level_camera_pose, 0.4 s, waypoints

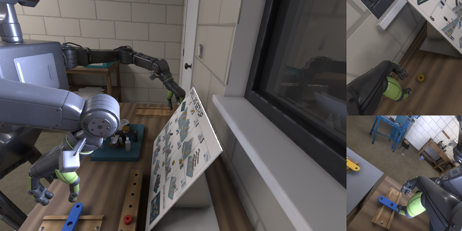R -231 353 300, -1 100 0, -100 -1 -5, 37, tips 15 21 125, 24 73 125, 7 73 125, -10 40 66, -21 39 59. L 33 385 895, -1 100 0, -89 -1 45, 31, tips 15 -24 125, 24 -70 126, 6 -70 126, -10 -40 66, -21 -39 60. Base. Camera 478, 2 43 90, 100 -6 0
R442588325499600500400499495037t500500500i500500500m500500500r500500500l500500500 L508596474499600500411499545031t500500500i500500500m500500500r500500500l500500500 B500500500

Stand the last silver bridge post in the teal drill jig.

L522602489500600500411500545031m500499500
